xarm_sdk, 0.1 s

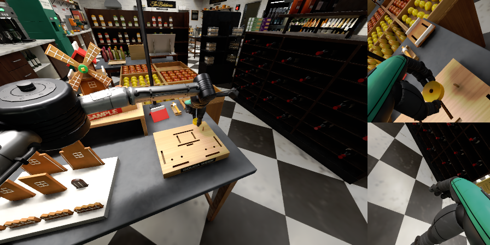R 278 -488 293, 1 0 -100, 78 -62 1, 96, tips 15 -12 123, 21 106 124, 4 106 125, -13 107 122, -28 104 102. L 592 -105 109, -1 1 -100, -100 -1 1, 31, tips 16 -22 124, 24 -68 125, 6 -68 125, -10 -43 56, -22 -42 51. Base. Head -4 30. Camera 164 -8 448, 77 -7 -63, -8 -100 1
right.set_servo_cartesian([278.3, -487.6, 293.2, 179.6, -0.1, 51.5])
right.set_gripper_position(850)
right.move_thumb(14.9, -12.0, 123.1)
right.move_index(21.1, 105.6, 124.2)
right.move_middle(4.0, 106.3, 125.3)
right.move_ring(-12.5, 106.7, 121.6)
right.move_little(-28.1, 104.4, 102.2)
left.set_servo_cartesian([591.7, -105.2, 109.0, 179.7, 0.5, -89.4])
left.set_gripper_position(276)
left.move_thumb(16.0, -21.6, 124.3)
left.move_index(24.2, -67.9, 125.4)
left.move_middle(6.1, -67.6, 125.0)
left.move_ring(-9.9, -42.8, 56.0)
left.move_little(-22.2, -42.1, 50.8)
base.move(0.0, 0.0, 0.0)
head.move(-4.5, 29.6)

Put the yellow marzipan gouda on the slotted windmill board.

right.set_servo_cartesian([278.2, -487.3, 293.4, 179.7, -0.1, 51.5])
left.set_servo_cartesian([597.8, -133.1, 97.7, 180.2, 0.2, -89.4])
left.set_gripper_position(144)
left.move_thumb(17.0, -32.6, 122.2)
left.move_index(23.4, -62.4, 124.2)
left.move_middle(5.9, -63.7, 123.3)
left.move_ring(-10.0, -42.1, 56.1)
left.move_little(-21.7, -41.7, 50.8)
